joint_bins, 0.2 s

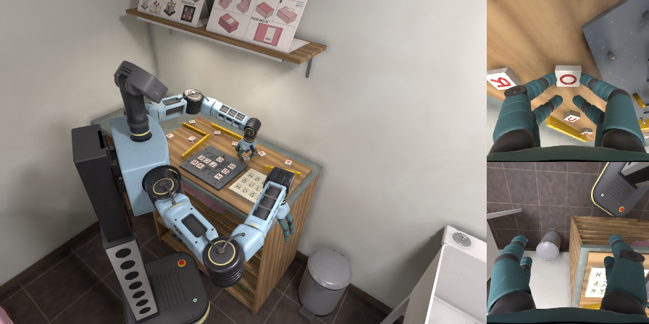R joints 101 83 -93 120 -85 96 97, 392 -344 163, 0 0 -100, -50 86 0, 112, tips 19 -66 131, 19 66 131, -19 66 131, -19 -66 131. L joints 89 25 -105 71 -99 86 -137, 562 198 36, 2 29 -96, -100 8 0, 29, tips 18 23 131, 19 -22 131, -19 -16 129, -19 15 129. Torso joints 711. Base. Camera -15 -844 967, 37 68 -64, 90 -44 5

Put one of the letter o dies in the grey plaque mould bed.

128 128 128 128 128 128 128 255 128 128 128 128 128 128 128 128 128 128 128 128 128 128 128 128 128 128 128 29 128 118 123 128 140 119 128 140 120 128 116 120 128 128 128 128
